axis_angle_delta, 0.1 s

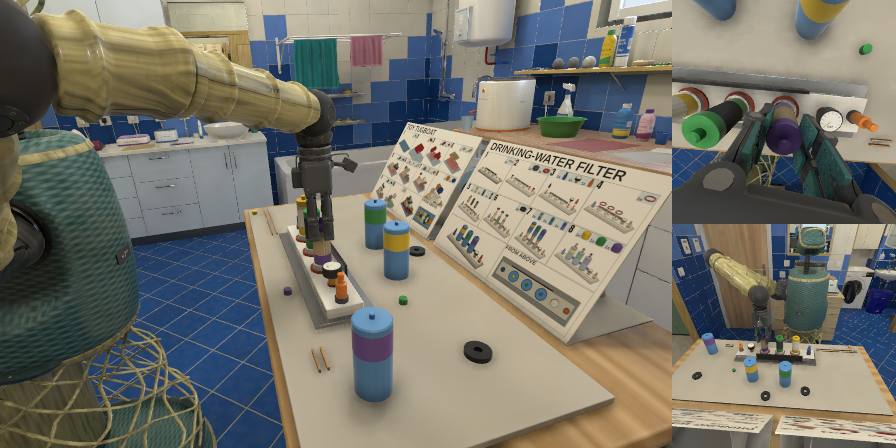R 671 -102 138, 0 0 -100, 2 -100 0, 36. Base. Camera 671 -818 431, 4 93 -37, 100 -6 -5

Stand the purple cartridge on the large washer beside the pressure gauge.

position: 0.0 0.0 -0.1; gripper: 6.0
base: 0.0 0.0 0.0
